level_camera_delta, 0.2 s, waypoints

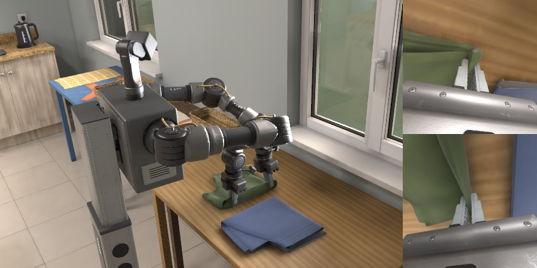R 53 1041 1529, -5 100 7, 55 8 -83, 8. L 220 1041 1641, 14 99 -6, 55 -13 -83, 10. Base. Camera 1836, -3 43 90, 100 8 0

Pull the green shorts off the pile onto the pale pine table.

R502505496498500499497 L502504496500500499496 B500500500
